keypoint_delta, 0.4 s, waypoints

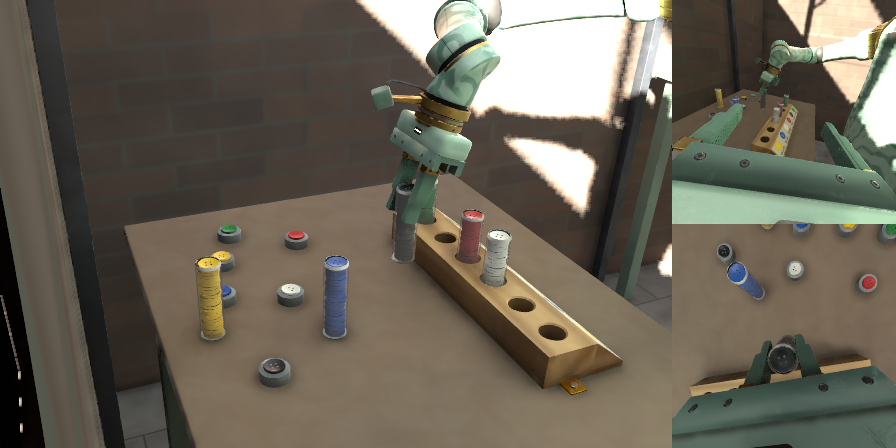R 99 423 856, -31 94 -14, -41 0 91, 31. L 434 293 571, -59 7 80, 80 10 59, 110. Base. Camera 562, 1 46 89, 100 -2 0

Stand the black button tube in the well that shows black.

R571494583495500513506500495 L500500500 B500500500
